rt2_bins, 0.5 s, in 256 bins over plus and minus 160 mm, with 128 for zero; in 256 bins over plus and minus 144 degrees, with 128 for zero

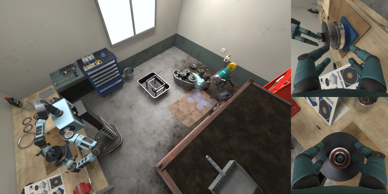R 436 103 1095, 33 36 -87, 73 -68 0, 71, tips 19 -44 131, 19 44 131, -19 38 131, -19 -42 131. L 312 272 1060, 47 -74 -48, -28 39 -88, 48, tips 19 32 131, 19 -32 131, -19 -32 131, -19 32 131. Base. Camera -369 864 2365, -30 -45 -84, -79 62 -5

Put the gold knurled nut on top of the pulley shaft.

0 129 125 146 128 128 129 69 128 124 128 128 131 128 128 134 128 128 124 128 128 128 128 128 128 128 147 128 128 128 128 128 128 128 128 128 128 128 128 128 128 128
